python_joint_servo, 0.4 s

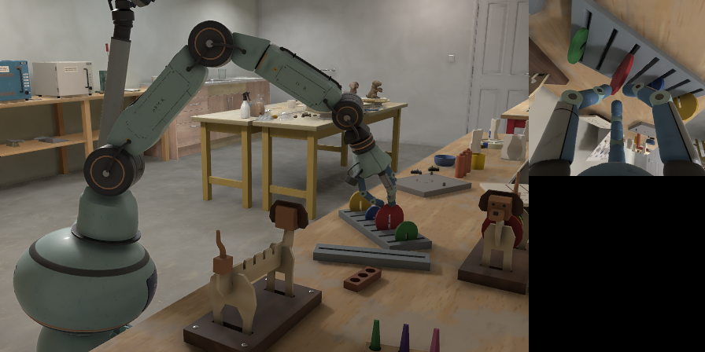R joints 10 23 88 18 33 -119, 624 -79 97, 45 5 -89, -12 99 0, 20, tips 0 -18 147, 16 9 147, -16 9 147. Torso joints 159. Base. Camera 140 -1240 452, 14 96 -23, 99 -15 0
arm.servo_j([0.179, 0.408, 1.532, 0.307, 0.570, -2.083])
arm.gripper.move(0.020)
arm.move_thumb(0.000, -0.018, 0.147)
arm.move_index(0.016, 0.009, 0.147)
arm.move_middle(-0.016, 0.009, 0.147)
torso.move(0.159)
base.move(0.000, 0.000, 0.000)

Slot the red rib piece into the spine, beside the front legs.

arm.servo_j([0.179, 0.423, 1.543, 0.319, 0.543, -2.098])
arm.gripper.move(0.003)
arm.move_thumb(0.000, -0.010, 0.147)
arm.move_index(0.007, 0.004, 0.147)
arm.move_middle(-0.008, 0.005, 0.147)
